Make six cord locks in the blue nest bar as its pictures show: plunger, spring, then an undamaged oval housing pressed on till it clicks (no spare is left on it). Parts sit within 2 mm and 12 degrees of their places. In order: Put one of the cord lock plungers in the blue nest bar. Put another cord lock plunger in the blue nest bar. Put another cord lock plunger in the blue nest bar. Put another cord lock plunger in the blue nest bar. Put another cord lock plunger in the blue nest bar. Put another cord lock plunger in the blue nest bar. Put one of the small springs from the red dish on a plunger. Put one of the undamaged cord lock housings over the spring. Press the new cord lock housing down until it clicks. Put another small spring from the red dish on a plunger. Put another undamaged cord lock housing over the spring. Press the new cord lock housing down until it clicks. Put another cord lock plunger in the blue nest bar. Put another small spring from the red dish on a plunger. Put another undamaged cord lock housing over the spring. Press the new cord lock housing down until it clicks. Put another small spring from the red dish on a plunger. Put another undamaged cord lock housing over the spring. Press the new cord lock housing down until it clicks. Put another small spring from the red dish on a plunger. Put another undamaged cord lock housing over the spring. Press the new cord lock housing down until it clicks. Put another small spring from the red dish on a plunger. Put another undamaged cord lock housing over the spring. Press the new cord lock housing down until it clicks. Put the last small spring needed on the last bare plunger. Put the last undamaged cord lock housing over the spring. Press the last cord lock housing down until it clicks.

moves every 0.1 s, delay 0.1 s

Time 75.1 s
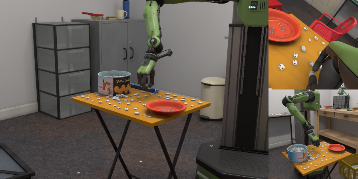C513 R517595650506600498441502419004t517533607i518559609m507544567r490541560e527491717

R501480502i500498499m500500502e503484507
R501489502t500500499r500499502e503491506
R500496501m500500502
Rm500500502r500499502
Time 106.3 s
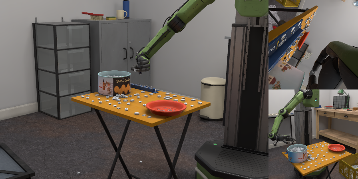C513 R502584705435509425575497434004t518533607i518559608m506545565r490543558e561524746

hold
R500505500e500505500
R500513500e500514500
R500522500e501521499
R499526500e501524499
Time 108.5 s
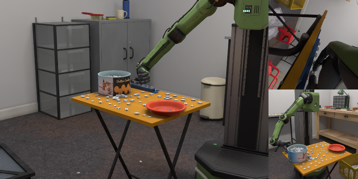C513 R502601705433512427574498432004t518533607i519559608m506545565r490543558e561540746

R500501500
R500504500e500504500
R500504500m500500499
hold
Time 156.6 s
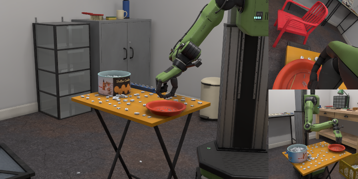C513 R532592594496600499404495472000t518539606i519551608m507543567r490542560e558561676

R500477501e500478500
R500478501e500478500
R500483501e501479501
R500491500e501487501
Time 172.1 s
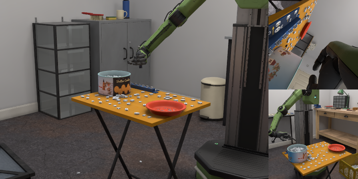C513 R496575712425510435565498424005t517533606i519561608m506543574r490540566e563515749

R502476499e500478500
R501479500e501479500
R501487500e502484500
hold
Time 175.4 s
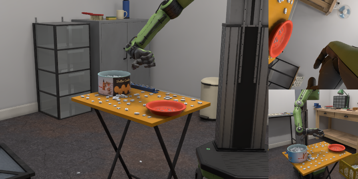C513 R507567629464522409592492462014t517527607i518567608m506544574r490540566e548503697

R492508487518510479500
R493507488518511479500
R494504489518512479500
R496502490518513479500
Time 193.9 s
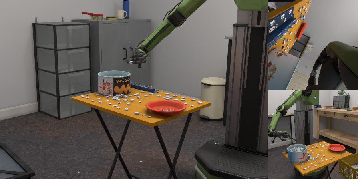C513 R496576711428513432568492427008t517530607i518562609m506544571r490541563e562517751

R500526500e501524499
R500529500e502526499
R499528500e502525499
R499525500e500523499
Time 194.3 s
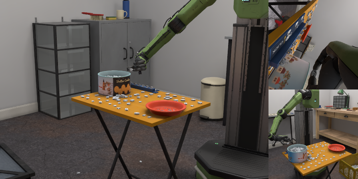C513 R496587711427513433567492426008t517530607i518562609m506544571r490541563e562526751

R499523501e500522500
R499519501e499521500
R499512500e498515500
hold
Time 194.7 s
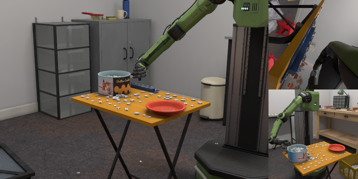C513 R496596711428513432568492427008t517530607i518562609m506544571r490541563e562536751

hold
hold
hold
hold
R500499500
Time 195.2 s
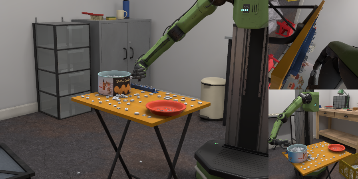C513 R496596711428513432568492427008t517530607i518562609m506544571r490541563e562538751

R500493500e500493500
R500487500e500487500
R501486500e501486500
hold
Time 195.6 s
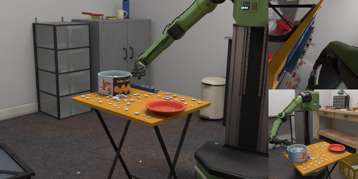C513 R496592711428513432568492427008t517530607i518562609m506544571r490541563e561535751

hold
hold
hold
hold
R500508499501504499500
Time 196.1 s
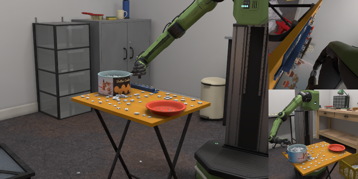C513 R496592711428513432568492427008t517530607i518562609m506544571r490541563e562533751

R500517499502506498500
R501514500502505499500
hold
hold
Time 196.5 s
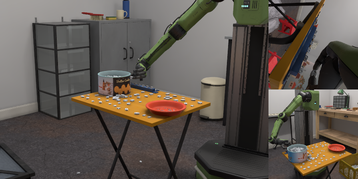C513 R496596711424515436563493423008t517530607i518562609m506544571r490541563e563535750

hold
R501503500501501499500
R501506500502502499500
hold
hold
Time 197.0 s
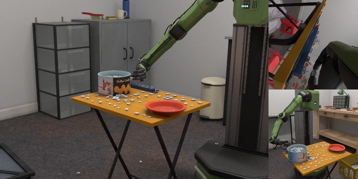C513 R496598711424517438562493422008t517530607i518562609m506544571r490541563e564536750

hold
R500500499
R500501499500501499500
hold
R500500500
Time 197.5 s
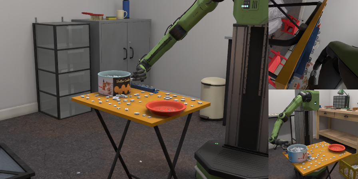C513 R496599711423517438561493421008t517530607i518562609m506544571r490541563e564536750

hold
R500499500
hold
R500503500
R500507500e500507500
R500508500e500508500
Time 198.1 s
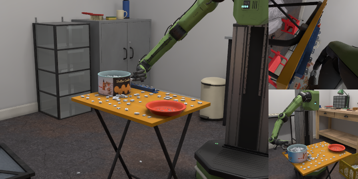C513 R496599711423517439561493421008t517530607i518562609m506544571r490541563e564536750

hold
hold
hold
hold
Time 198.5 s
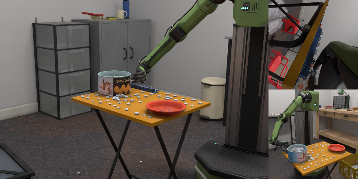C513 R496601711423517439561493421008t517530607i518562609m506544571r490541563e564538750

hold
Rt500501500
Rt500501500i500499500
Rt500499500i500501500
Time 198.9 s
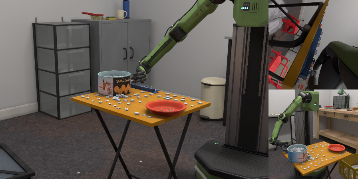C513 R496601711423517439561493421008t517530607i518562609m506544571r490541563e564538750

Rt500498500i500502500
Rt500497500i500503500
Rt500499500i500503500m500500501
Ri500502499m500500502r500500502
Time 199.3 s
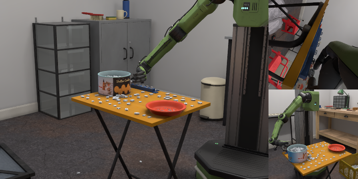C513 R496601711423517439561493421012t517528607i518565609m506544571r490541563e564538750

R501498500500499500500i500500499
R501496501500498500500m500500502r500499502
R502492501500496501500
R502490499500495501500r500500501
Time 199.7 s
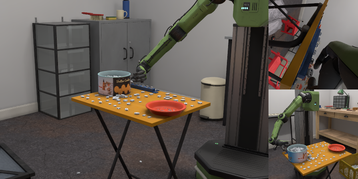C513 R496600711424517437563493422012t517528607i518566608m506543573r490540565e564538751

R502492499500496500500m500500501r500500501
hold
hold
hold
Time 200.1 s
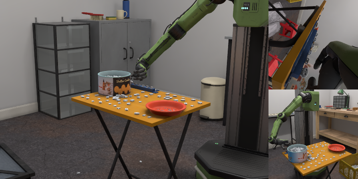C513 R497597711427517434566493425012t517528607i518565608m506543574r490540566e563535752

R499500492
R499500485
R500500488
R502501495500499500500
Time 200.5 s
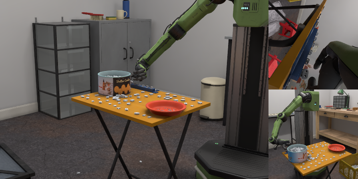C513 R496597707427517434566493426012t517528607i518565608m506543574r490540566e563535752

hold
R501500499
hold
hold
R500501501500500500500
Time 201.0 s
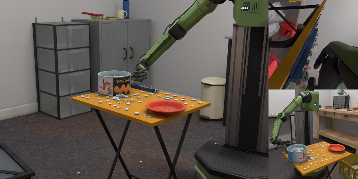C513 R497597706427517433567493426012t517528607i518565608m506543574r490540566e563535753

R500502501500501500500
R499504500500502500500
R499504500
R500504500500502501500
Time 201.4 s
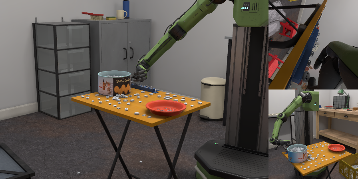C513 R497599706426517435565493424012t517528607i518565608m506543574r490540566e563536752

R500505500t501500499
R500505500501502500500
R500505500
R500504501t503500500
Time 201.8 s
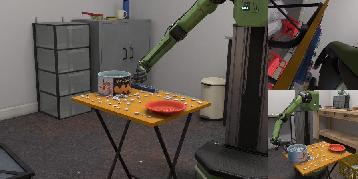C513 R496600706425517436564495423011t515528606i518565608m506543574r490540566e564537751

hold
Rt505500501
hold
Rt506500501
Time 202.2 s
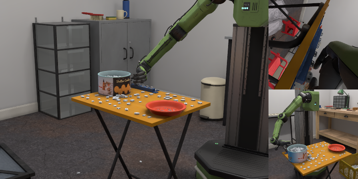C513 R496600706424517437563495423011t515529606i518565608m506543574r490540566e564537751

hold
hold
Rt507500500
hold
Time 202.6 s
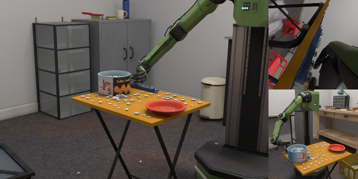C513 R496600706424517437563495423011t515529606i518565608m506543574r490540566e564537751

Rt507500500
R501503500499501499500t507500500
hold
hold
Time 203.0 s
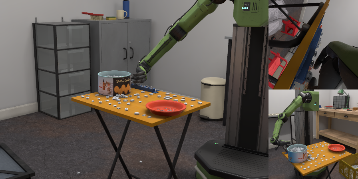C513 R496600706424517437563495423011t516529606i518565608m506543574r490540566e564537751

Rt508500500
R502500501e502498500
R502493501e502492499
R502485501e501484499
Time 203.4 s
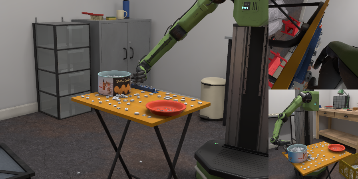C513 R496599706424517437563495422012t519528606i518565608m506543574r490540566e564537751

R501477500e500479500
R501471500t498501500e498475501
R501470500t495500500e498474501
R501473500t495500500e499476501
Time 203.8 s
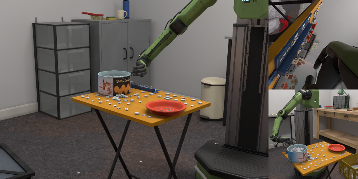C513 R496589706425517436563494423011t522529606i518565608m506543574r490540566e564528751

R501474500t496500500e500476501
R502475500e500477501
R502475500e500477501
R502476499e500478500
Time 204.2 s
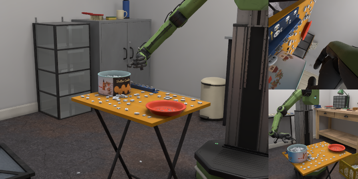C513 R496579707425517436564494423011t517529606i518565608m506543574r490540566e564518751

R501477499e500478500
R501481500e502479499
R501487500e502485499
R501494500
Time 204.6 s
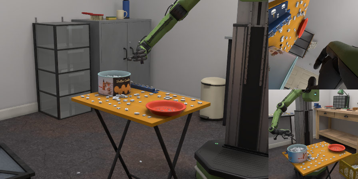C513 R496570707424517437563494422011t517529606i518565608m506543574r490540566e564508751

hold
hold
hold
hold
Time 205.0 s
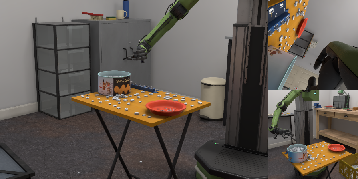C513 R496570707424517437563494422011t517529606i518565608m506543574r490540566e564507751

hold
B500500507
B500500519
R500500499 B500500533
R500499498 B500500545
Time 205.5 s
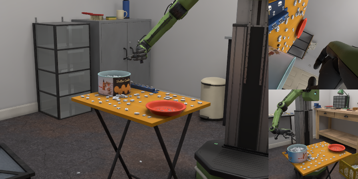C513 R496570701426517435565494425011t517529606i518565608m506543574r490540566e563507749

B500500555
B500500564
R501500499 B500500571
B500500575
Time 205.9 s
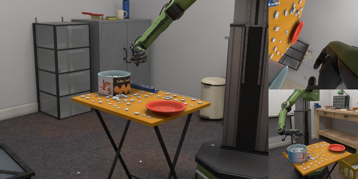C513 R497569674439517423577494437011t517529606i518565608m506543574r490540566e556507734

B500500578
R501499499500500500500 B500500578
B500500575
R500500500 B500500571
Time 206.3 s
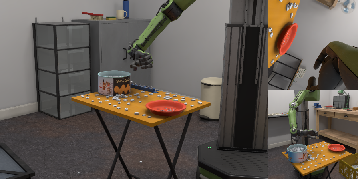C513 R506569639458517411590494456011t517529606i518565608m506543574r490540566e549507711

R500500501 B500500565
B500500556
B500500546
B500500534
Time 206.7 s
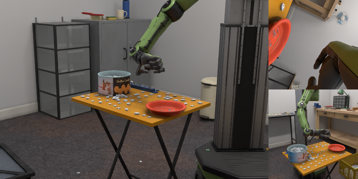C513 R519570613475517405596494473011t517529606i518565608m506543574r490540566e548507691

R499500501 B500500522
hold
R499500502
hold
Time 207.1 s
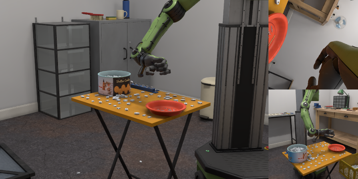C513 R523570606480517404597494478011t517529606i518565608m506543574r490540566e549507683

hold
hold
hold
R497505494504504495500t500505500i500495500
R494510486508508490500
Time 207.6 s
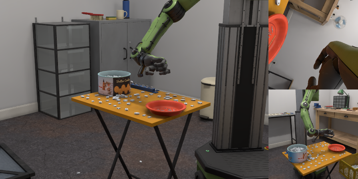C513 R523570606480517404597494478011t517529606i518565608m506543574r490540566e549507683

R491515479512513485500i500495500
R488518475515517482500
R487518475515519480500t500501500
R488517476515520479500t500498499i500498499
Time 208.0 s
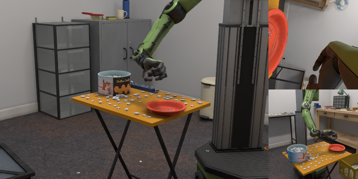C513 R519576599469537413589480459003t517534606i518560608m506543574r490540566e550508680

R489515478514521479500t501502498i501495498m500500498r500500498
R489514479513522480500t500500499i500499500m500501500r499500500
R490513481511523481500t500504499i500497499m500500499r500500499
R491511483510524481500t500500501i500502501m500500501r500500501
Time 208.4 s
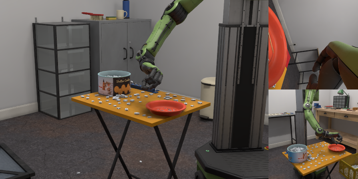C513 R513584590461564434563467430001t518535605i519557607m506543573r490540565e550510676

R491509486510525482500
R493507487508526482500
R494506489507526483500
R495506492506527484500
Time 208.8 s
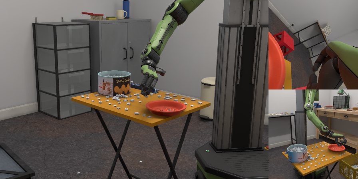C513 R510588585462583459524465409002t518535606i519559608m506543574r490540566e551510673

R496504494505528485500
R498503495504529486500
R499502497503529487500
R500501499503529488500
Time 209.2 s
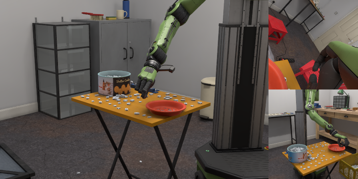C513 R509591583470593479478472407002t518535606i519559608m506543574r490540566e552511671

R501500501502530489500
R502500502501531490500
R503499504501531491500
R505498505500531492500
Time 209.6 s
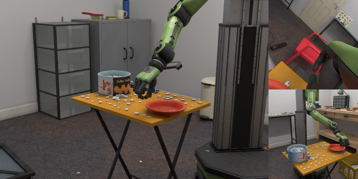C513 R510592584481598493436482426002t518535606i519559608m506543574r490540566e554513668

R506498506500531492500
R507498507500531493500
R508497507500532494500
R510497508500532495500
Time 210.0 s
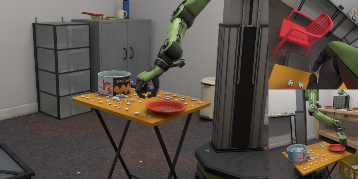C513 R513591586491600499408491463002t518535606i519559608m506543574r490540566e557516663

R511497509500532496500
R512496509500532497500
R513496509500532498500
R514496509500532499500
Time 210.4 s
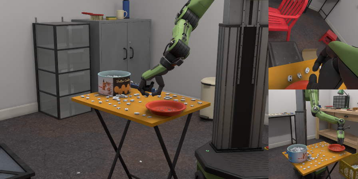C513 R518590590497600501400497509002t518535606i519559608m506543574r490540566e562518656

R516496508500532500500
R517496508501531501500
R515496507501526501500
R512496505501519502500
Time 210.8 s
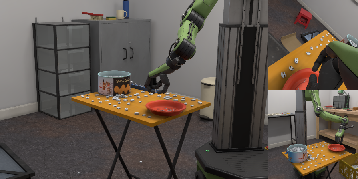C513 R524588593498600501416498554002t518535606i519559608m506543574r490540566e567519648

R506497503501510501500
R502499501
hold
R500500500500500500500
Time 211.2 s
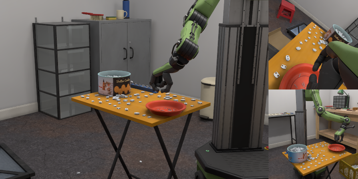C513 R527587595497600503427496568002t518535606i519559608m506543574r490540566e569519644

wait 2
R500505500e500505500
R500513500e500514500
R501521500e500520499
R500524499e501522499
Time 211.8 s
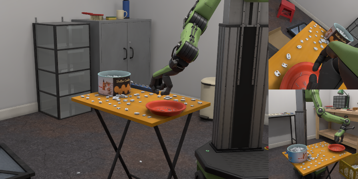C513 R527591595497600503427496568002t518535606i519559608m506543574r490540566e569521644

R500522499e500522499
R500516500e499518500
Re499509501
hold
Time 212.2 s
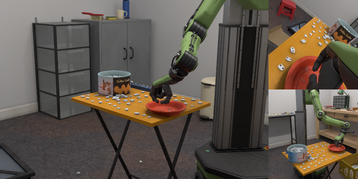C513 R527599594497600503427496568002t518535606i519559608m506543574r490540566e569530644

hold
hold
hold
R502499499
R503498498
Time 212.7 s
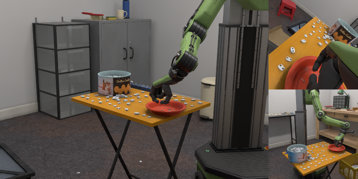C513 R527599595497600503427496568002t518535606i519559608m506543574r490540566e568530644

hold
hold
hold
R500503500
R500509500e500509499
